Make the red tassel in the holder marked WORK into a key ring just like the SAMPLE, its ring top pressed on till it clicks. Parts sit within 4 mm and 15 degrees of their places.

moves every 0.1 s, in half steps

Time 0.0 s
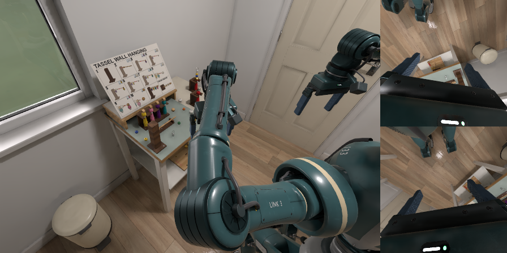C544 R607591368499600500402499478110e680551380 L521606348501600500402501478110e510566276

hold
B502501503
B508505511
B516510522
B525514533
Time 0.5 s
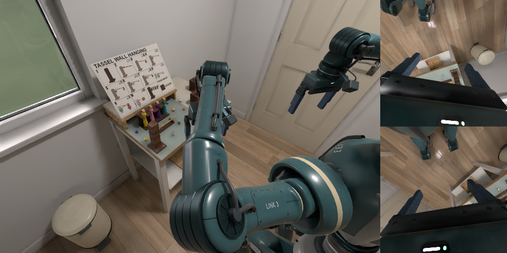C544 R600591371499600500404499474110e674551385 L515606347500600500403501474110e508566274

B532519543
B538523553
B543527560
B547530566
B550533571
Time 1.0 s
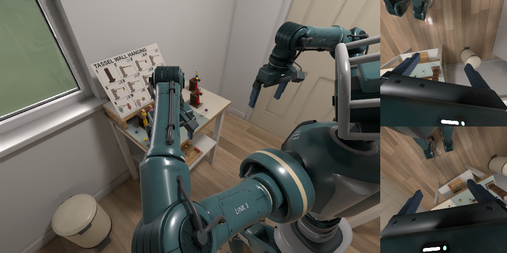C544 R565591381499600500412499453110e637551409 L487606338500600500412501453110e497566267

B553535575
B555536577
B554535576
B553534575
B551533572
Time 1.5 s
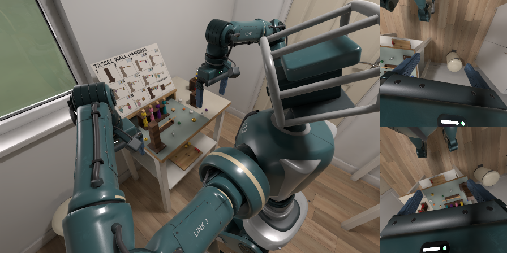C544 R517591381499600500429499429110e577551429 L454606318500600501429501429110e485566252

B548531568
B544528562
B538524554
B532520546
B525515535
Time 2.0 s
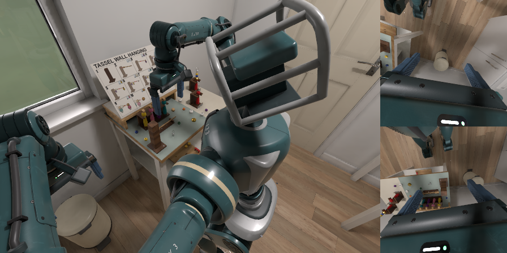C544 R483591372500600500446500416110e529551432 L435606297500600501446501416110e479566239

B519511525
B511506514
hold
hold
R510520522500502500460 B500500500
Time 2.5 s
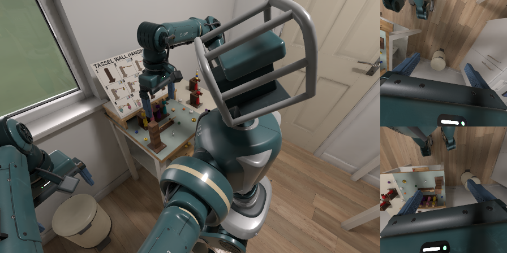C544 R478592370499600500449499414110e518551431 L433606293500600501449501414110e478566236

R514542543500504500460
R518560562500506500460
R524568569500508500460
R527572574500510500460e540536567
R525572574500510500461e545536564
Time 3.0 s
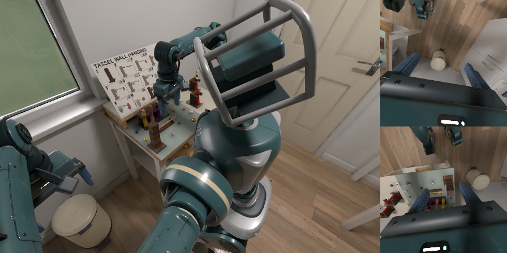C544 R484610388499600500443499418069e526559448 L433606293500600501449501414110e478566236

R525570574500510500500e544540560
R525572574499510498500e545546557
R526572573501510497500e548548553
R526572573502510499500e552550548
R525570574500510500500e559550544
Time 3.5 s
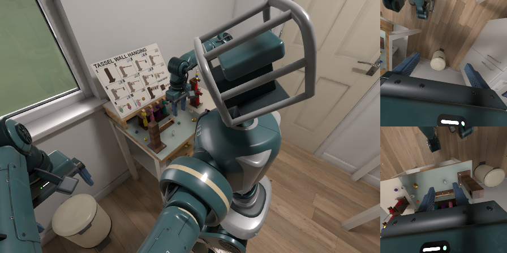C544 R492630408500600500435499424043e540572463 L433606293500600501449501414110e478566236

R525572574500510500500
R525572574502510499500
R525572574502510499500
R525572574501510502500
R525572574501510502500
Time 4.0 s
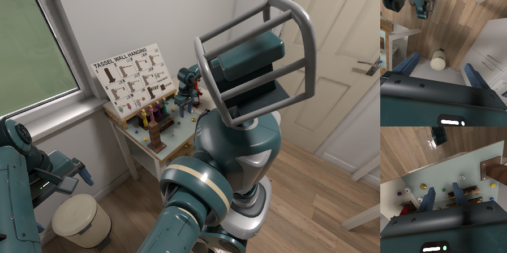C544 R499651429499600500428499431043e558588472 L433606293500600501449501414110e478566236

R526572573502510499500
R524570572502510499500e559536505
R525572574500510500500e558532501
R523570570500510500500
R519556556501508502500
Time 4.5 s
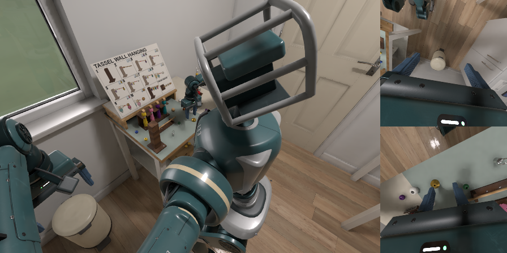C544 R506670448500600499422500438043e574598473 L433606293500600501449501414110e478565236

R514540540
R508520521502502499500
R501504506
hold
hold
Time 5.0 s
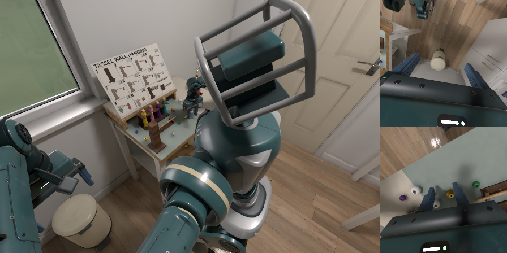C544 R507674452500600500421500439043e577601472 L433606293500600501449501414110e478566236

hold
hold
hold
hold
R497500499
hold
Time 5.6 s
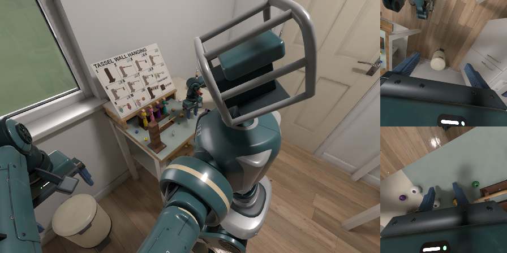C544 R507674452500600500421500439043e577601472 L433606293500600501449501414110e478565236

hold
hold
R488496507500504500500
R475492512500508500500
R473494513500520500500
R475498512500530500500
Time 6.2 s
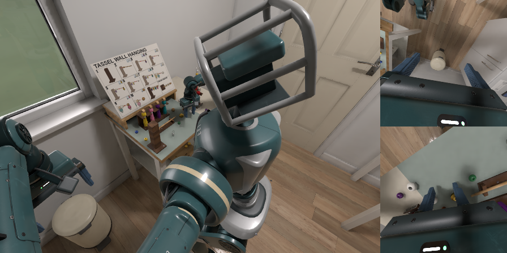C544 R503673454500600500416500446043e573600473 L433606293500600501449501414110e478565236

R477500511500534500500
R477500511500536500500
R477500511501536502500e479492501
R475500512501534502500
R476500514500534500500
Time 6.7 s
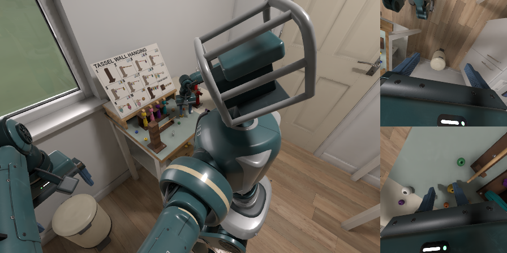C544 R496673458500600500403500477043e567598473 L433606293500600501449501414110e478566236

R477502511500534500500
R475500512500526500500
R473498513500516500500
R483500507
hold
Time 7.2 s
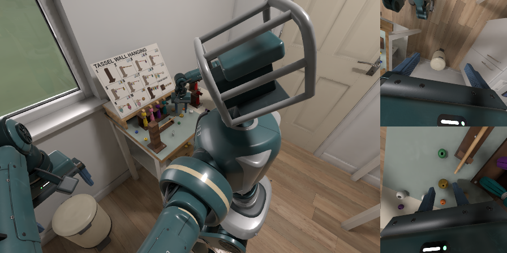C544 R490673461500600500400500497043e561598474 L433606293500600501449501414110e478566236

R500500500
hold
hold
R502522503
R505540504
R504538502
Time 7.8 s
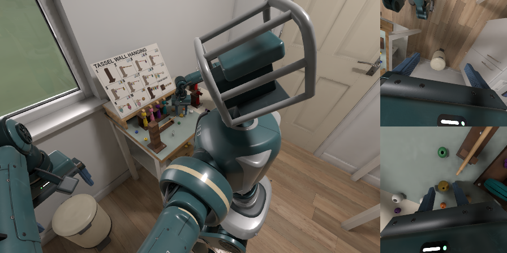C544 R491678462500600500400500497043e561600474 L433606293500600501449501414110e478566236

R501526502
R500512500
R500504500
hold
R500500500500500500480
hold
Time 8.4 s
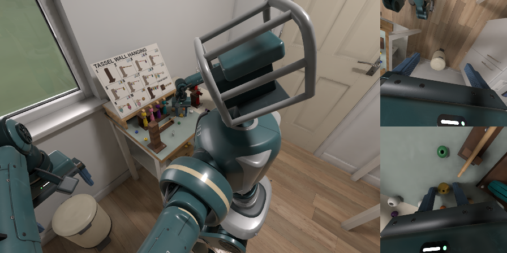C544 R491681462500600500400500497043e560601474 L433606293500600501449501414110e478566236

hold
hold
hold
hold
R500500500500500500494
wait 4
R500470500500502500500
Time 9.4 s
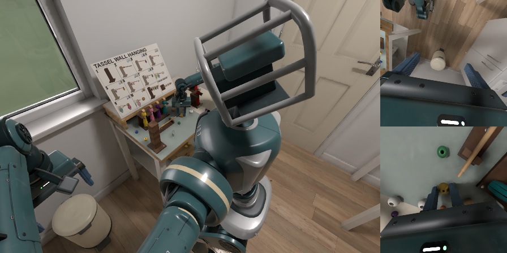C544 R491680462500600500400500497028e560601474 L433606293500600501449501414110e478566236

R501438502e511474498
R504416507
R509406516
R520404526500502500500
R529410538
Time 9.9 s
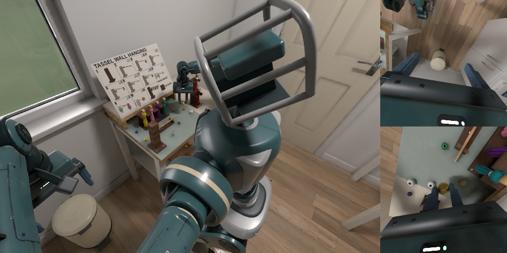C544 R494656466499600500400499498028e567595473 L433606293500600501449501414110e478565235

R537418550
R543428561501502497500
R548436567
R552442569
R554448573500502500500
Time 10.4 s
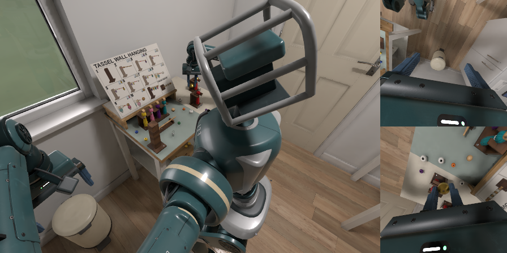C544 R508637483499600500400499499028e579594471 L433606293500600501449501414110e478565235

R553458571
R542482556
R528504539
R514510520
R504504507502502499500
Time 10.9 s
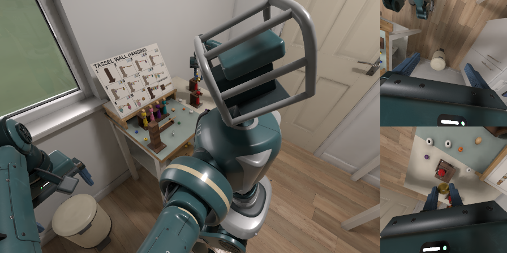C544 R516634494500600500400500500028e585597470 L433606293500600501449501414110e478565235

hold
hold
hold
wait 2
R502508492
R504516484
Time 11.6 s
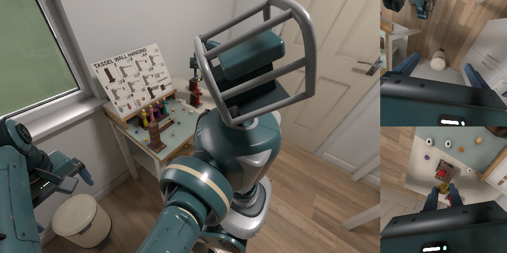C544 R517635493500600500400500501028e585597470 L433606293500600501449501414110e478565235

R503522482
R503524485
R504524491
R502528496
R500534500
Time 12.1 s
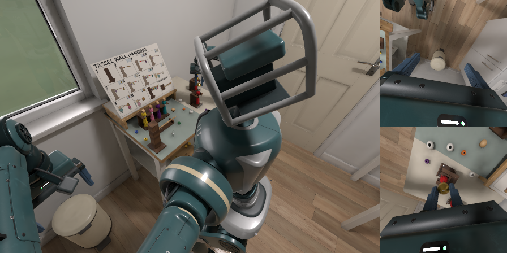C544 R517643490500600500400500501028e588599469 L433606293500600501449501414110e478565235

R500542500
R500548500
R502548499
R502538499
R500528500
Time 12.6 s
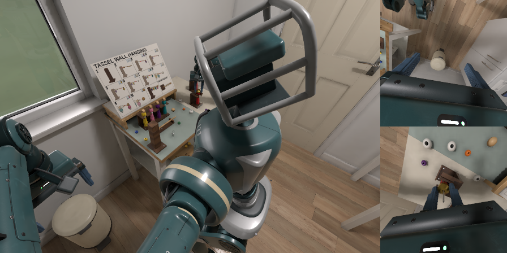C544 R517654490500600500400500501028e589601469 L433606293500600501449501414110e478565235

R500514500
R500504500
hold
hold
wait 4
R500500500500500500512
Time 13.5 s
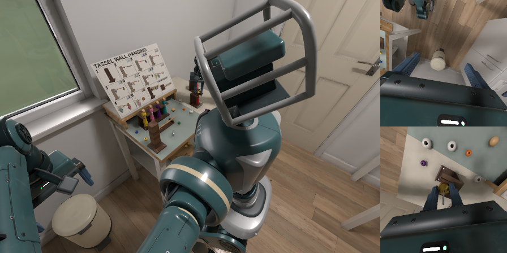C544 R517655490500600500400500501028e589601469 L433606293500600501449501414110e478565235

hold
hold
hold
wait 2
R494476494
R486452485e491484501
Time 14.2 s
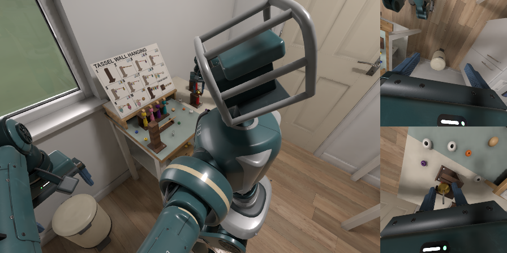C544 R517653490500600500400500501040e588601469 L433606293500600501449501414110e478565235

R467456459503500501500e475476505
R445472435504500500493
R437484424506500499500
R437488421504502500500
R437488421504502500500
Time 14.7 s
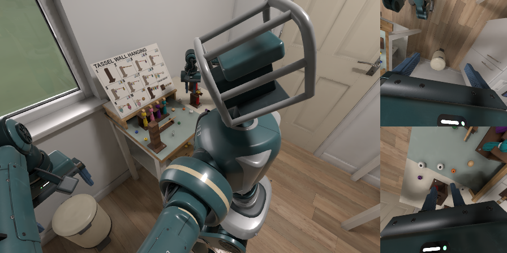C544 R503645473500600505400500501033e577594472 L433606293500600501449501414110e478566236

R436490422505500501500
R433490421505500501500e420464498
R432488424504502500500e412460492
R429488430504502500500e410464485
R423488432505500501500
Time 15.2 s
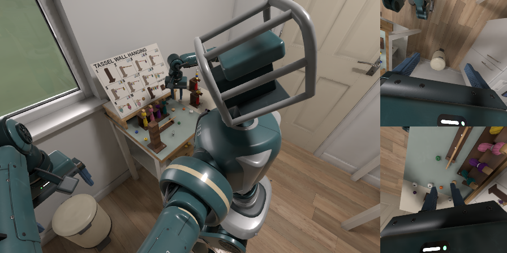C544 R483642452501599510400501503033e553584471 L433606293500600501449501414110e478566236

R420488438505500501500
R415488443
R411490448504502502500
R410490453505502501500
R408488454507500500500e410486442
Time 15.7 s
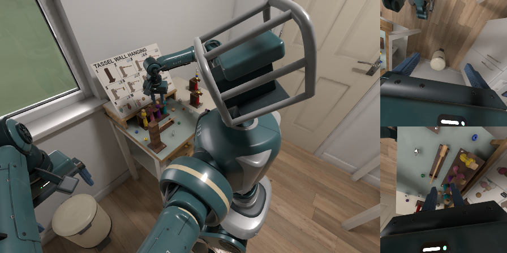C544 R459639437501599515400500504033e526580460 L433606293500600501449501414110e478566236

R409488456505500501500e416490436
R407494457505500501500
R408504459505500501500
R418528463505500501500
R431554469505500501500
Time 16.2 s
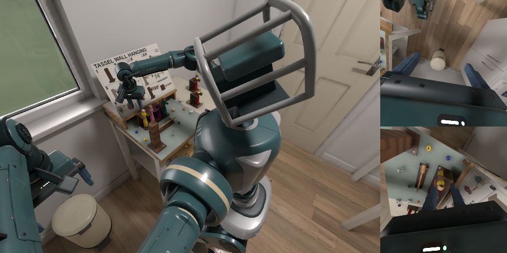C544 R434640426501598519400501505033e503582441 L433606293500600501449501414110e478566236

R455578482507500500500
R475594494508500502500
R488600500506502503500
R497596502504502502500
R501578502503500501500
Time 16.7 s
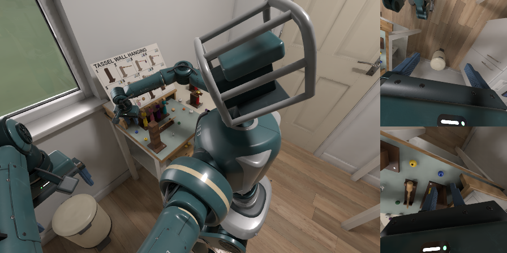C544 R427665423502597525400500506033e495595434 L433606293500600501449501414110e478566236

R501554502
R500528500
hold
hold
hold
hold
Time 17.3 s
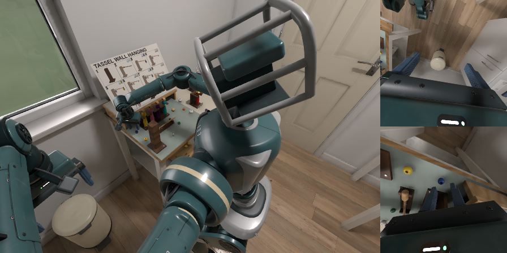C544 R427672423501597526400500506033e494600434 L433606293500600501449501414110e478566236

R505520504500508500500
R509540507500514500500
R508538505500510500500
R503526501
R500512500
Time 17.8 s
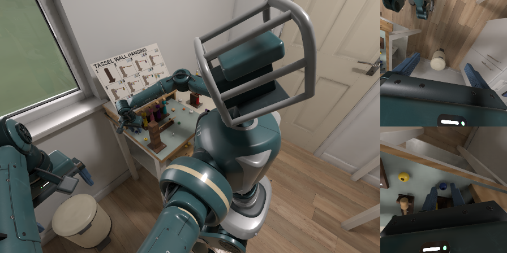C544 R428680424503597525401500513033e494604434 L433606293500600501449501414110e478566236

hold
hold
R500500500500500500481
hold
hold
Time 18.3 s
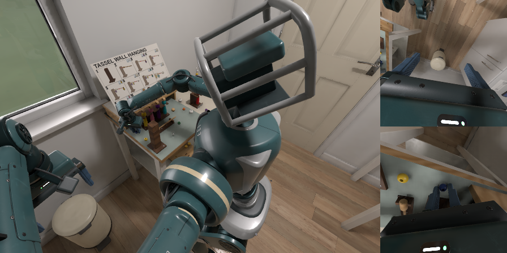C544 R428680424503597525401500513019e494604434 L433606293500600501449501414110e478566236

hold
hold
hold
R500500500500500500495
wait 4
R500472500
R500440500500498500500
R500414500500494500500
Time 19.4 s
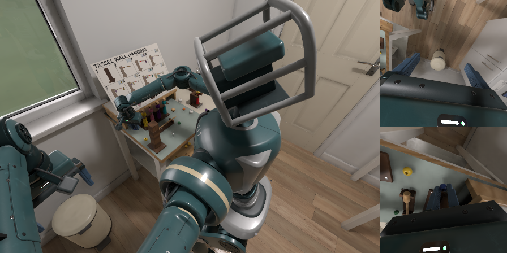C544 R428671424502597525401500512018e494600435 L433606293500600501449501414110e478566236

R501404502502494499500e509440504
R501398502500494500500
R505398504500494500500
R516404516501494497500
R531408528499494498500
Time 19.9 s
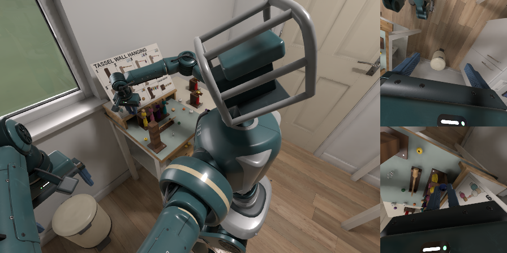C544 R431643426501597526400500505018e499585437 L433606293500600501449501414110e478565235

R550428542500492500500
R567450555500492500500
R576474562499494498500
R579488563499494498500
R581494566501494497500
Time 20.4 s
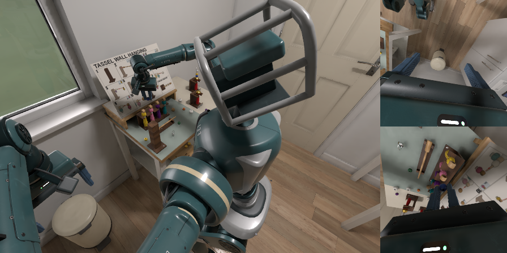C544 R451633442499597526400499498018e518577454 L433606293500600501449501414110e478566235

R583494567501494497500e587494553
R581494566499494498500e590498547
R580494565499494498500e593506543
R582496568500494500500e595514539
R581494566500492500500e595516532
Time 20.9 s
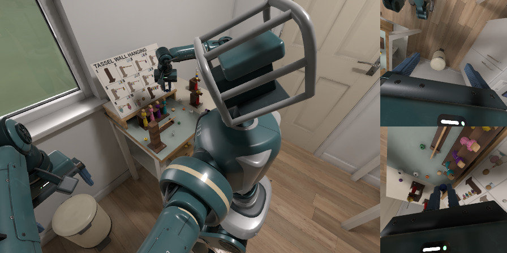C544 R474632460497597526400499491018e544578467 L433606293500600501449501414110e478566236

R581494566501492497500
R581494566501494497500
R581494566500494500500
R581494564500494500500
R580494565502494499500
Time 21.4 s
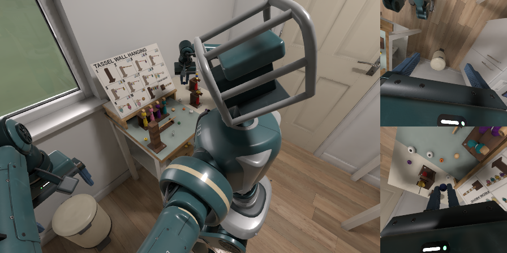C544 R497630477495597525401499485018e571586471 L433606293500600501449501414110e478566235

R581496566501494497500
R581502566499492498500
R575510560500494500500
R554522545502496499500
R531528526
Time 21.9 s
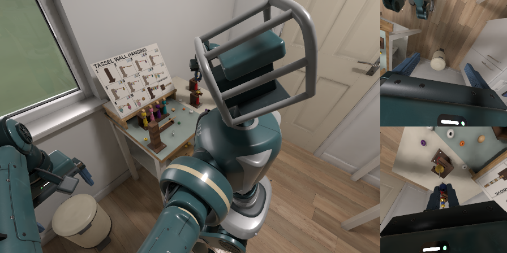C544 R516633492494597525402500479018e590598468 L433606293500600501449501414110e478566235

R513518511
R504506502
hold
hold
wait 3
R500510496
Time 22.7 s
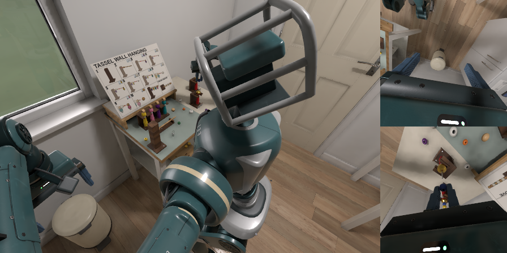C544 R517635493495597526402500479018e592599468 L433606293500600501449501414110e478565236

R500520493
R501524495
R501526497
R499528498
R500530500
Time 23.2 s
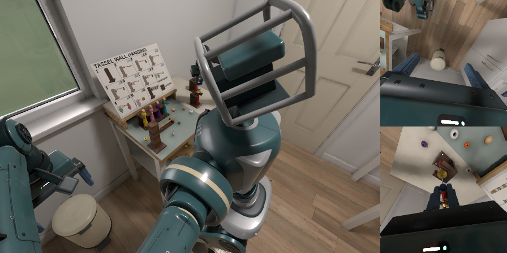C544 R517641491495597526402500479018e593601467 L433606293500600501449501414110e478565236

R502536499
R500540500
R500534500
R500524500
R500512500
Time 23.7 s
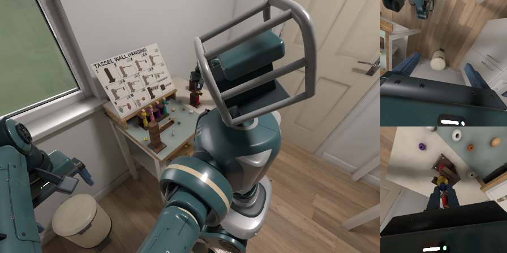C544 R517650491495597526402500479018e593602467 L433606293500600501449501414110e478565236

hold
hold
R500500500500500500512
hold
hold
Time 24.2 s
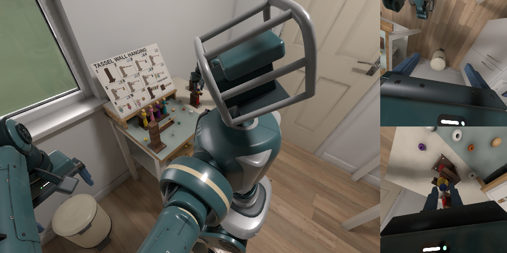C544 R517651491495597526402500479030e594602467 L433606293500600501449501414110e478566236

hold
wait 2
R499470498498498501500
R496440493497498499500
R482426478496498498500
R464430459495496499503e459456510
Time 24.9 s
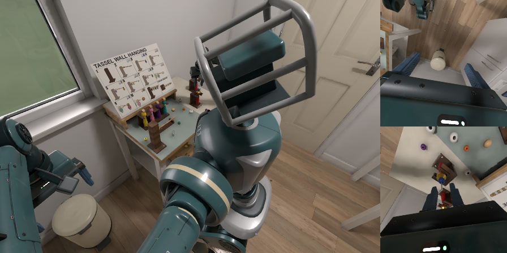C544 R515640489495597524402500478030e591600468 L433606293500600501449501414110e478565236

R446460439495496499500e447454513
R436498426494496497500e435458512
R435522420494496497500e432462510
R433526421495496499500
R432530419493496500500
